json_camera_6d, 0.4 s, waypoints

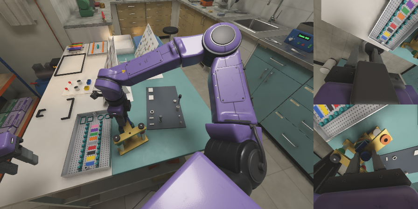R -149 66 552, 0 66 75, 4 -75 66, 36. L -402 180 373, 0 66 75, 86 -39 34, 42. Base. Head -40 49. Camera 600, 0 -66 -75
{"right": {"position": [-0.149, 0.066, 0.552], "rotation": [-0.999, -0.031, 0.032, 0.045, -0.752, 0.658], "gripper": 0.036}, "left": {"position": [-0.402, 0.180, 0.373], "rotation": [-0.514, -0.643, 0.567, 0.858, -0.386, 0.340], "gripper": 0.042}, "base": [0.000, 0.000, 0.000], "head": [-0.698, 0.850]}

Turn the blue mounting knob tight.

{"right": {"position": [-0.149, 0.066, 0.552], "rotation": [-0.568, 0.621, -0.541, -0.823, -0.428, 0.373], "gripper": 0.036}, "left": {"position": [-0.402, 0.180, 0.373], "rotation": [-0.515, -0.644, 0.566, 0.857, -0.387, 0.340], "gripper": 0.042}, "base": [0.000, 0.000, 0.000], "head": [-0.696, 0.850]}
